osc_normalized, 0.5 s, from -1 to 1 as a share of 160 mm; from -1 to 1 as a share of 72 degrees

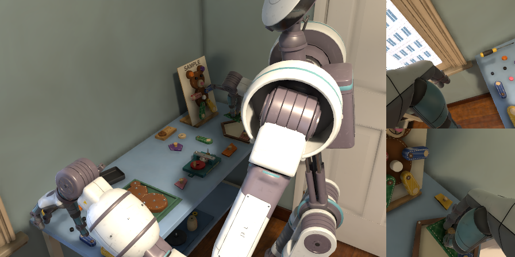R 391 -699 105, 3 0 -100, -5 -100 0, 9, tips 21 42 153, 34 70 154, 9 73 154. L 624 397 241, 0 0 -100, -100 0 0, 119, tips 21 13 152, 30 -130 154, 6 -130 154. Base. Camera -65 1046 1045, 32 -81 -50, -94 -34 -4

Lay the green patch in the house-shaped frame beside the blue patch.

[-0.131, -0.202, -0.298, 0.002, 0.000, -0.146, 1.00, 0.000, 0.000, 0.000, 0.000, 0.000, 0.000, 0.000, 0.000, 0.000, 0.000, 0.000, 0.000, 0.000, 0.000, 0.000, -1.00, 0.000, 0.000, 0.000, 0.000, 0.000, 0.000, 0.000, 0.000, 0.000, 0.000, 0.000, 0.000]
